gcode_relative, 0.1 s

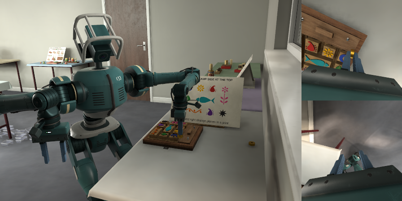R 430 -371 168, -1 0 -100, -50 -87 1, 46. L 404 226 80, 0 -1 -100, 66 -75 0, 9. Base. Camera 1231 -543 580, -78 56 -29, 60 80 -4

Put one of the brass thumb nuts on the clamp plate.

T2 G91 G1 X2.4 Y-1.8 Z4.6 A0.3 B0.4 C2.3 S0.0
